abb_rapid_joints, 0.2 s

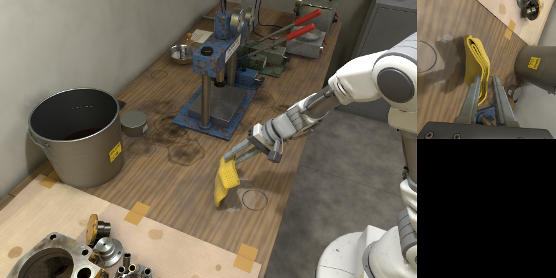R joints -6 23 -43 131 93 43 -36, 473 -141 152, 63 17 -75, 73 20 66, 20. Torso joints 306. Camera 299 471 826, 27 -67 -69, -92 -40 3
MoveAbsJ [-6.2,22.6,-42.7,130.5,93.5,42.6,-35.8], vmax, fine, tool0;
g_MoveTo 20.5;
Set_torso [306.4];

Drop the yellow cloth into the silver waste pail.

MoveAbsJ [-12.1,16.9,-43.6,124.1,82.8,35.2,-15.1], vmax, fine, tool0;
g_MoveTo 11.1;
